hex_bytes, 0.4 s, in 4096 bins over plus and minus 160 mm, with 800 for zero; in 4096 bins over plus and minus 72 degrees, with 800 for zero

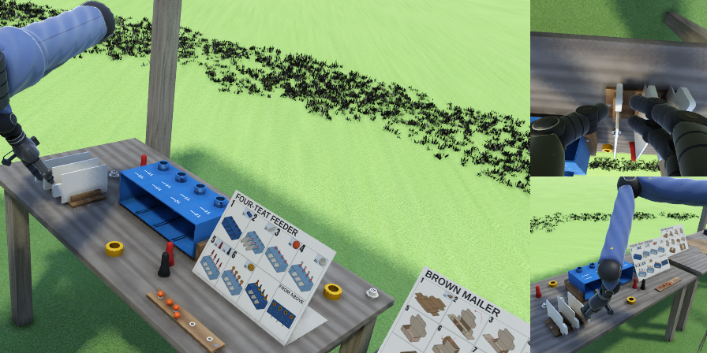R -638 953 1787, 36 86 36, -71 0 70, 26, tips 0 -25 177, 15 23 178, -15 23 178. Base. Camera 1093, 6 43 90, 99 -14 0

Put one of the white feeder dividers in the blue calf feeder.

80380185E800800800D3F800800800800800800800800800800800800
